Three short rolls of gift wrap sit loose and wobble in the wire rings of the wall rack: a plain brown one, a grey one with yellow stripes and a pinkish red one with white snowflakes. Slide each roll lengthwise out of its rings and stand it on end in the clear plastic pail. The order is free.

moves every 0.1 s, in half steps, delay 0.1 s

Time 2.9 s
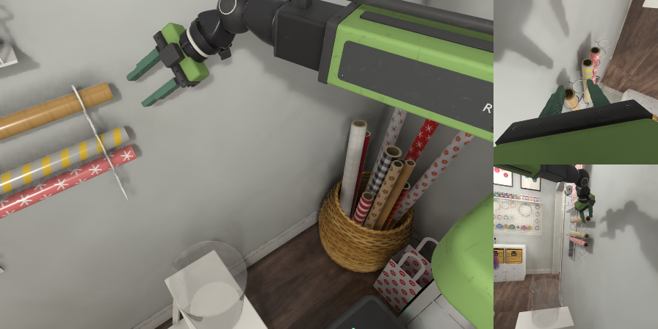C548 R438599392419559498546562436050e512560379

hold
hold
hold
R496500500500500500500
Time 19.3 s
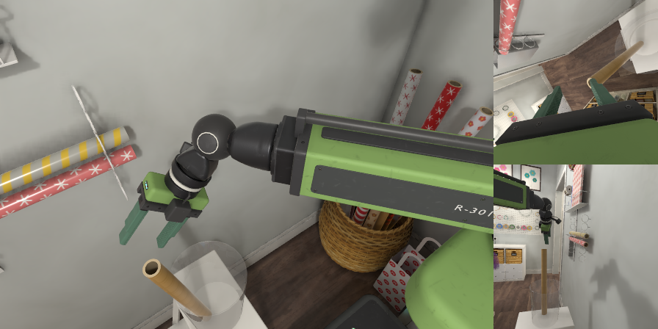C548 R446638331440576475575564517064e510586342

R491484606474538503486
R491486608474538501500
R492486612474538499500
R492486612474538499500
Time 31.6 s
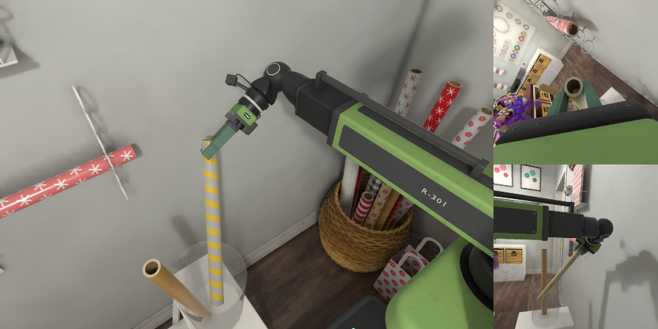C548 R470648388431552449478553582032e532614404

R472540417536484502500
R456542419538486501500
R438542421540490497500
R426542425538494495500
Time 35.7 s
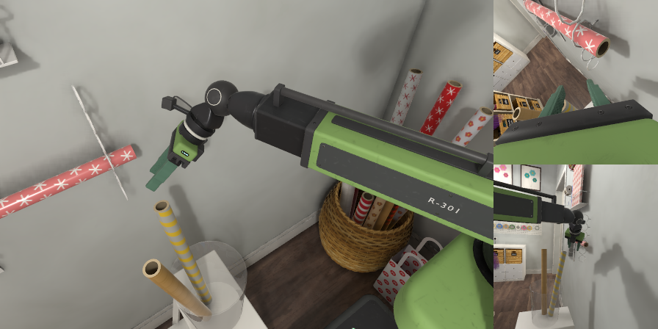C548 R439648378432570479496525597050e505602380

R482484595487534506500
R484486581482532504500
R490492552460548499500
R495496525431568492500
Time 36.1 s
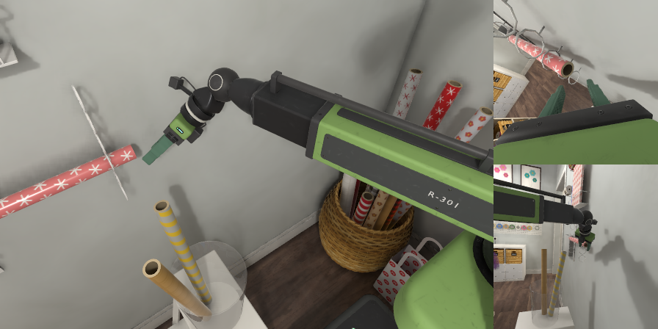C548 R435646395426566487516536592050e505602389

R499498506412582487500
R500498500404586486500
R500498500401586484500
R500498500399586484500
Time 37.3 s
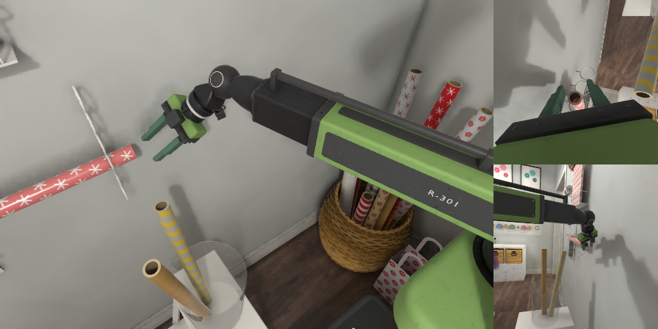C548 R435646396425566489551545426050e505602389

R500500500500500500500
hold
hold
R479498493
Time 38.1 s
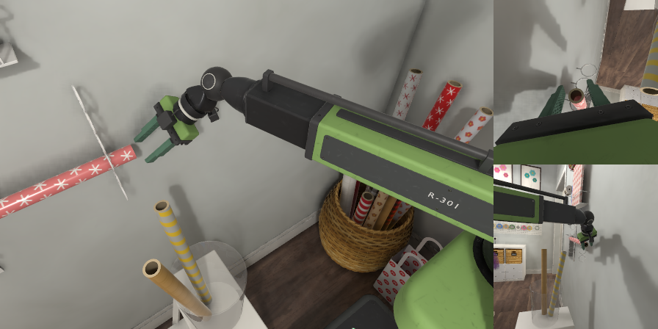C548 R428645394425565489550545426050e498602386

R447498466
R456500471
R465500476
R480498488
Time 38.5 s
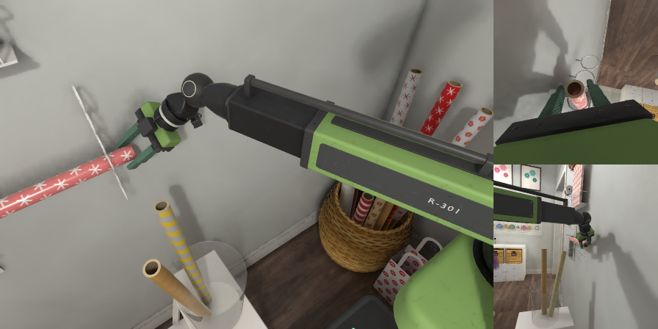C548 R419645388425565489550546427050e490602382

R491498493
hold
R500500500500500500460
R500500500500500500460
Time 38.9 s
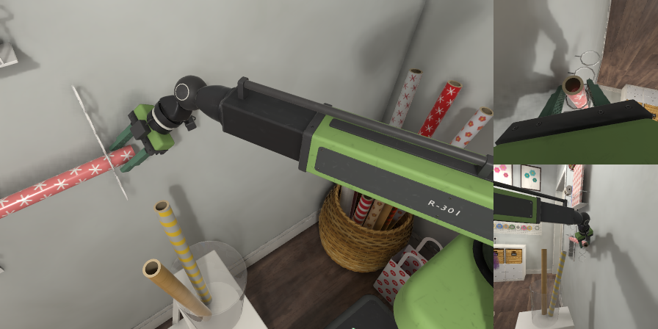C548 R417645387425565489550546426050e489602381

R500500500500500500460
R500500500500500500463
R500500500
hold
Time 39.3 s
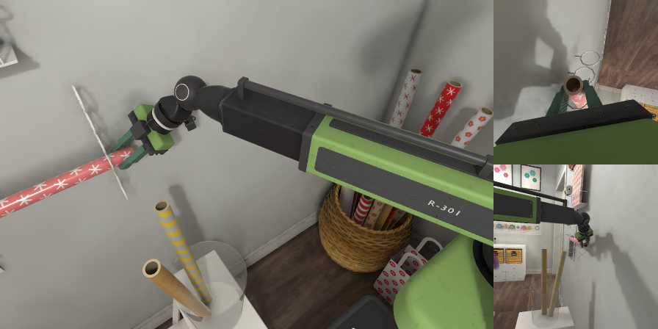C548 R417645387425565489550546426032e489602381

hold
R524496517504500503500
R551494536507500505500
R579492555507500505500
R597492567505500505500
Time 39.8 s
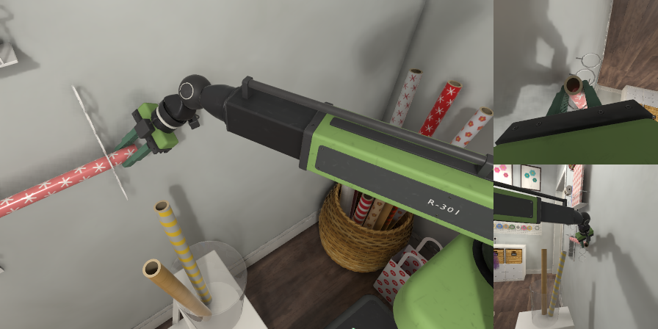C548 R422645391424564491549549428032e497602384

R606494572
R610498575502500502500
R612500577
R613500579
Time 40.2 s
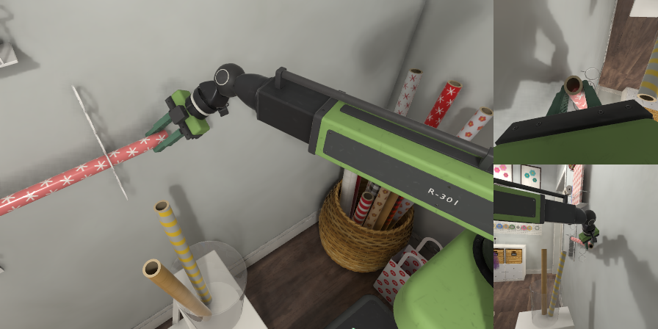C548 R441644403423563492549551429032e514602394

R613500579
R613500579
R612500577
R612500577
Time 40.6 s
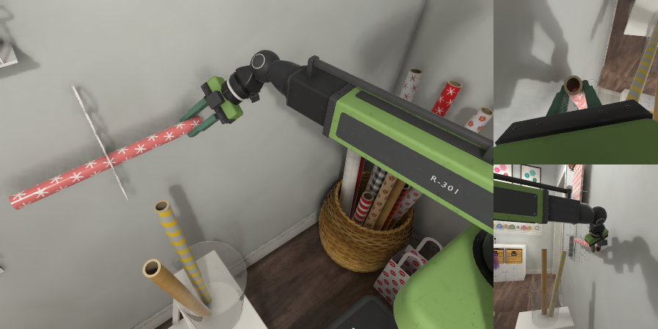C548 R461644417423563492549551429032e531602405

R614500577
R615500579
R613500579
R613500579
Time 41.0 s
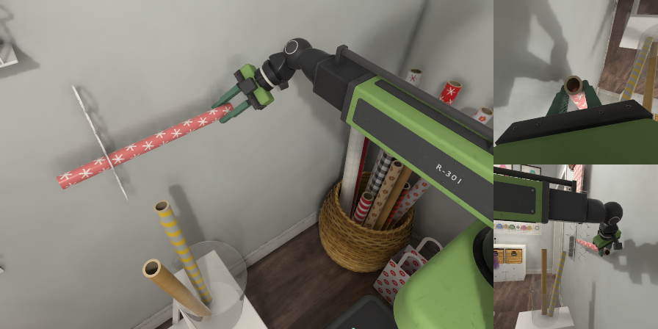C548 R481644431423563492549551429032e548602416

R610500577
R606500574
R599500568
R588500560500500500500
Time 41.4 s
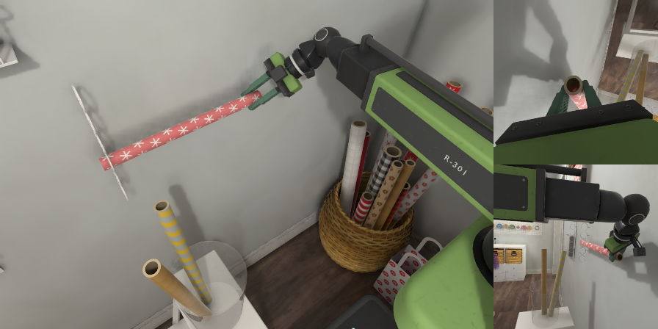C548 R501644444423563492549551429032e564602428

R562496531500492502500
R534494500502482504500
R508490469505472505500
R494490454509466507500
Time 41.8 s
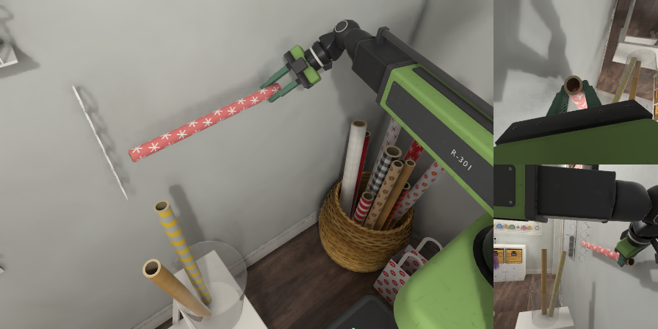C548 R511643448423562487553553434032e571602433

R485490443511462509500
R478492438515460508500
R472494439517460510500
R469496441521462509500
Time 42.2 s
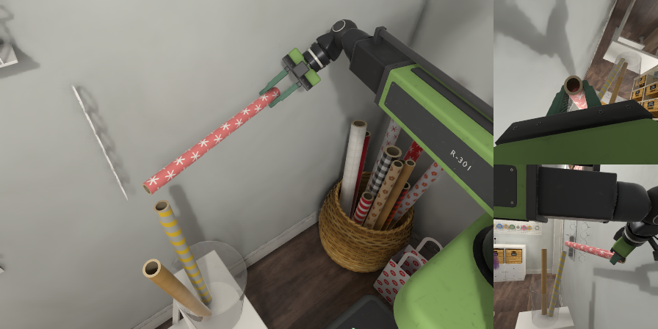C548 R508642438425561474565560452032e566602432

R467500448523464509500
R464504454528466511500
R459506461530468510500
R456506467531470510500
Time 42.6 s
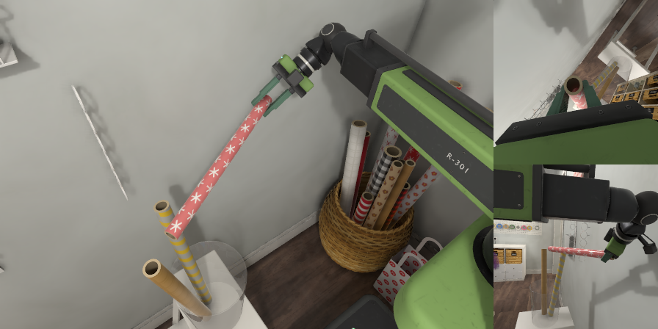C548 R502643429428562468569569478032e559602427

R455506475534472512500
R455506479534472512500
R453504482534472514500
R453500482534472514500
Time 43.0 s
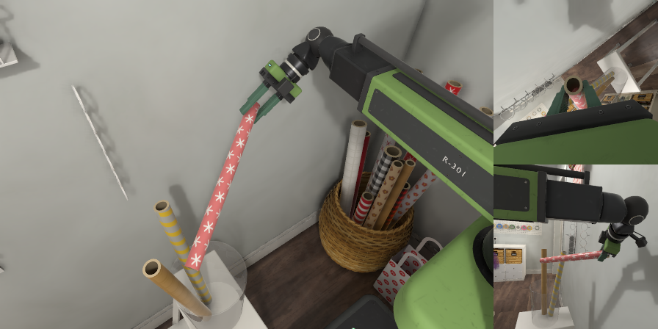C548 R494645424430564468566575506032e552602423

R454496484532472516500
R455492481530472518500
R457486479527470521500
R459480475525468523500
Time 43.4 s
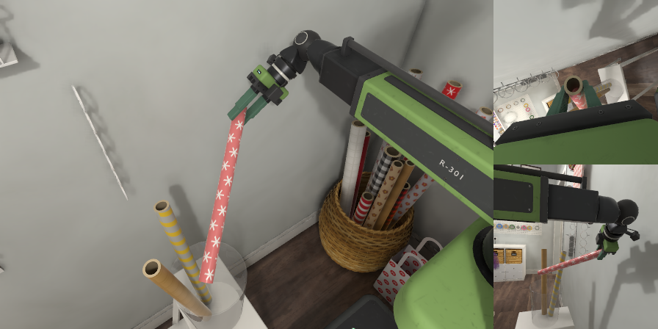C548 R486645421430564469555577533032e545602420

R462476472521468524500
R468472470519466526500
R472468467516466528500
R475464465516466528500
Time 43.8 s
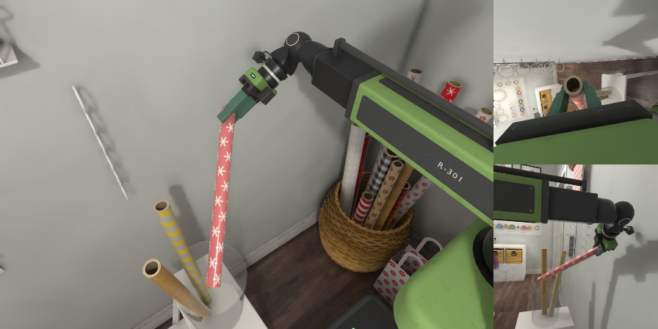C548 R480641416428559464535577554032e541602420

R479462464514466531500
R483460464512468531500
R488458465512468531500
R490458465510468531500
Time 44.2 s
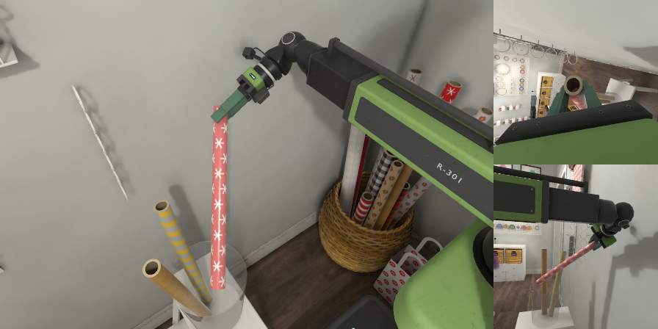C548 R476635410426549453509575565032e539602420

R492460469510470531500
R495462474510474529500
R496468480509480525500
R498476486509486521500
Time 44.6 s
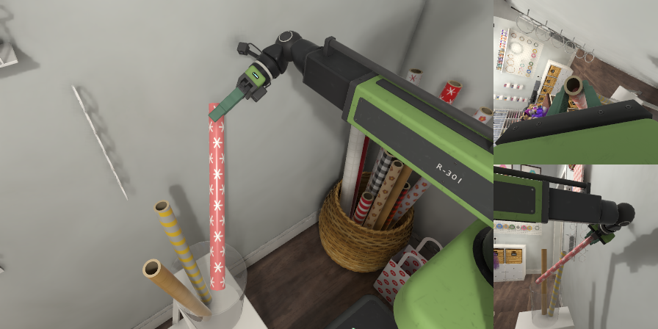C548 R475628405427540444484569570032e537602421

R497484492
hold
hold
R500498500498500500500
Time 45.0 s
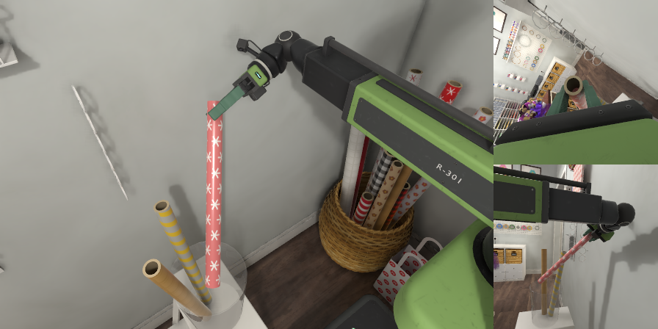C548 R474626403427536442476566571032e537602421

hold
hold
R500508500e500510502
R500522500e500524502
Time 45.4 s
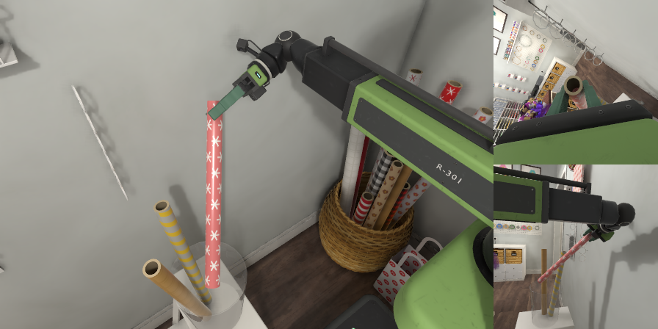C548 R474626403427536442476566571032e537602421

R500540500e500540502
R500556500e498550500
R500568500e498554498
R500566500e498554500
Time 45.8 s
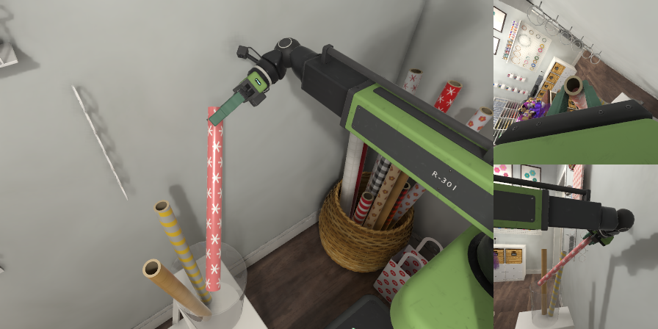C548 R474633403427536442476566571032e537610421

R500560500e498554500
R500558500e500554502
R500558500e500554502
R500554500e500554502
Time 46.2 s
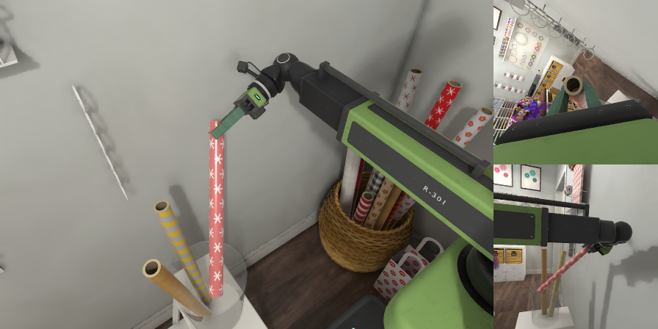C548 R474644403428537442476565572032e537620421

R500544500e502552504
R500526500e502536504
hold
hold
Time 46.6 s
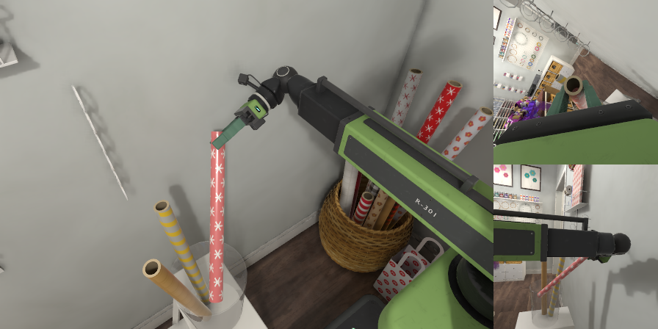C548 R474651403427536442476566571032e537627421

hold
R499504476506494503500
R498510452515488506500
R499514428521484509500
